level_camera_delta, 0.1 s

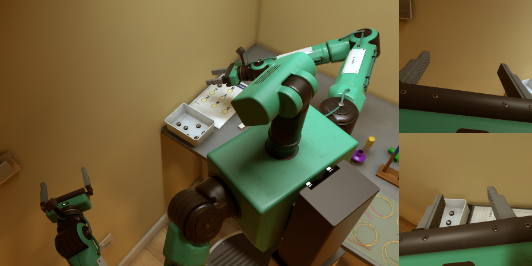R 12 1008 1102, -92 33 23, 30 19 94, 69. L -434 891 551, -37 7 93, 93 -6 37, 110. Base. Camera 1213, -3 78 63, 100 4 0

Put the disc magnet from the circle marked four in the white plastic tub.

R509519522498515491492 L500500500 B500500500
